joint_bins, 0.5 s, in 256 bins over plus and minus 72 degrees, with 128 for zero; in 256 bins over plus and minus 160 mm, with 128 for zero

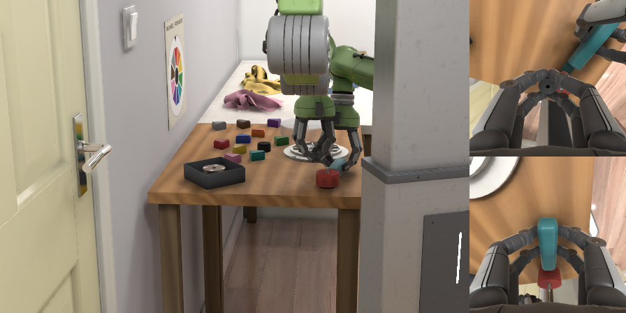R joints -18 2 47 45 55 -128 -172, 481 -27 21, -17 11 -98, -55 -84 0, 20, tips 19 -18 146, 18 19 146, -18 19 145, -18 -18 145. L joints -23 -41 94 42 39 -118 150, 410 64 75, 0 1 -100, -4 -100 -1, 0, tips 19 6 146, 18 -7 146, -18 -6 146, -18 7 146. Torso joints 743. Base. Camera -1298 652 591, 94 -22 -28, -23 -97 -2

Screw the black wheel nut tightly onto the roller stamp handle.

128 128 128 128 128 128 128 11 128 128 128 128 128 128 128 128 128 128 128 128 120 122 131 131 128 129 138 0 128 128 128 128 128 128 128 128 128 128 128 128 128 128 128 128
